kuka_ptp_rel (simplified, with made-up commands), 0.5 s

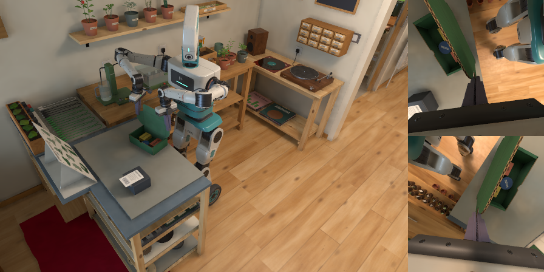R joints 106 48 -103 125 -84 88 -34, 365 -198 176, 3 -10 -99, 94 35 -1, 2. L joints 111 22 -105 118 -77 81 -9, 340 73 176, 1 10 -99, -98 19 1, 2. Torso joints 384. Base. Camera 1303 1162 1307, -60 -49 -63, -66 75 5

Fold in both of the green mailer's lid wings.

R: PTP_REL {A1 -1.50, A2 -1.98, A3 0.93, A4 -3.84, A5 -0.99, A6 -2.20, A7 -36.67}
R: GRIP(0.0)
L: PTP_REL {A1 -2.59, A2 -0.15, A3 1.66, A4 -3.14, A5 -3.42, A6 0.15, A7 -36.15}
L: GRIP(0.0)
